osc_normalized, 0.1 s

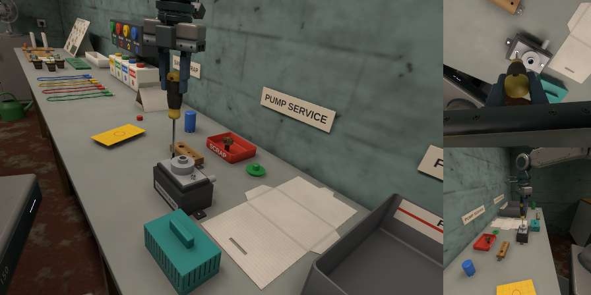R 506 44 263, 0 0 -100, 77 -63 0, 31. Base. Camera 403 -480 400, 35 82 -46, 93 -35 10

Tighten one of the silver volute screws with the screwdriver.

[0.000, 0.001, -0.002, 0.000, 0.000, 0.338, 0.61, 0.000, 0.000, 0.000]
